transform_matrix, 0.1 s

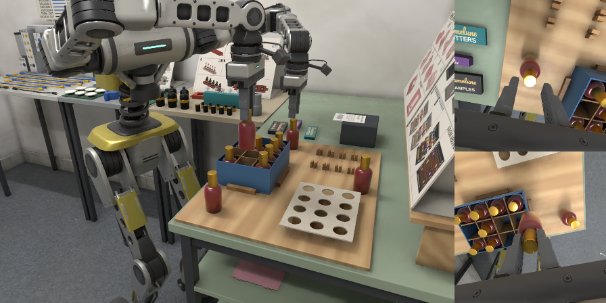R 436 24 221, 0 0 -100, 38 -93 0, 21. L 356 322 132, -1 0 -100, 38 -93 0, 35. Base. Camera 960 -537 478, -66 62 -42, 69 72 -3
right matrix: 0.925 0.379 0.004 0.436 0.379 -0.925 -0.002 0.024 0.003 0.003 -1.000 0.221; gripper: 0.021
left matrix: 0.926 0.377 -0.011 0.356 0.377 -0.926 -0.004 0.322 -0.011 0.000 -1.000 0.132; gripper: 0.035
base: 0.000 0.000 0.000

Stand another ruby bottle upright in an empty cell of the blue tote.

right matrix: 0.926 0.378 0.002 0.414 0.378 -0.926 0.001 0.045 0.002 0.000 -1.000 0.201; gripper: 0.000
left matrix: 0.927 0.376 -0.002 0.356 0.376 -0.927 -0.004 0.321 -0.003 0.003 -1.000 0.131
